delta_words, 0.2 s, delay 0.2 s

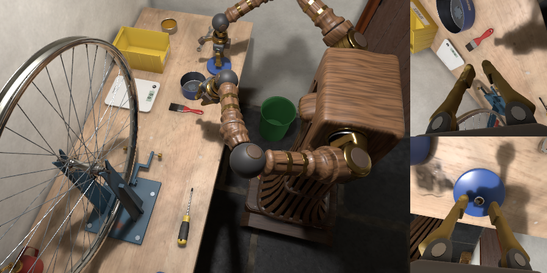R 41 1063 1011, 0 100 0, 24 0 97, 42. L -36 935 687, -41 86 30, 70 51 -50, 16. Camera 1998, -2 87 49, 100 3 0

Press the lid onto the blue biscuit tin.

R left 1 down 14 away 1 tipaway 0 close 8 L right 0 tipaway 0
